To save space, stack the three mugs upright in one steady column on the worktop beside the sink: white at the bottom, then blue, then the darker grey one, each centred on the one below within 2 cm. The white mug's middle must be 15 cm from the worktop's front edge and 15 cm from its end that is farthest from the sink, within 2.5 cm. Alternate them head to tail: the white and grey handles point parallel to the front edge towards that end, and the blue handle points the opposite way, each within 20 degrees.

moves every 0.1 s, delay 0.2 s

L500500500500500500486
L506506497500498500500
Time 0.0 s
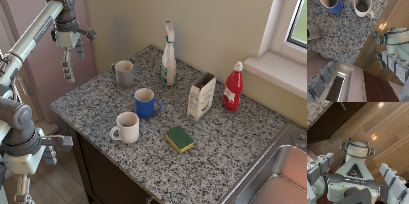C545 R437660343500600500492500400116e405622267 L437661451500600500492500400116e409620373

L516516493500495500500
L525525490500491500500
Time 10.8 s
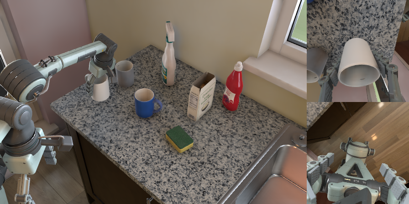C545 R437660343500600500492500400116e405622267 L447703478476595521432500426074e421624393

L502521499500500499500
L501523499
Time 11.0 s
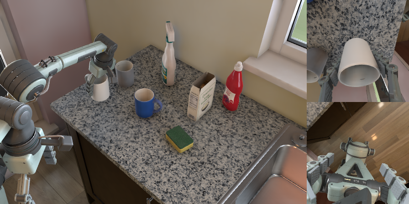C545 R437660343500600500492500400116e405622267 L447704478476595522433500426074e422624393

L500518499
L500512499
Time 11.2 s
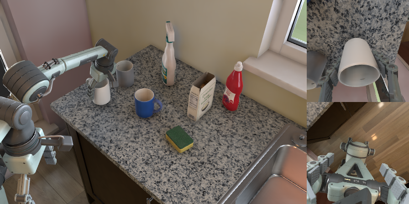C545 R438660343500600500492500400116e405622267 L448710478477595521433500426074e423625393

L500507500500500500527e500499502
L500502500
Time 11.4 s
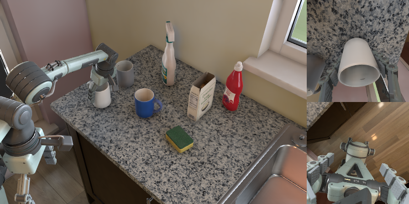C545 R437660343500600500492500400116e405622267 L448713478477595521433500426074e425626393

hold
hold
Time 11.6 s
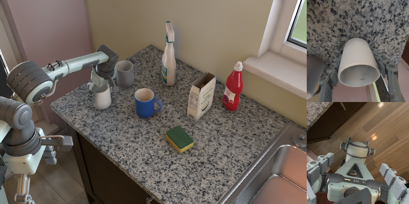C545 R437660342500600500493500400116e405622267 L448714478477595521432500426074e425626394

hold
hold
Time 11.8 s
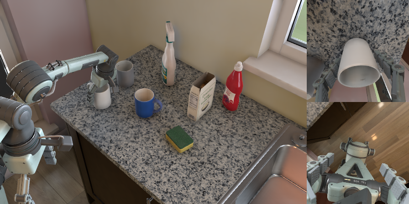C545 R437660343500600500492500400116e405622267 L448715478477595521432500426092e425626394

hold
hold
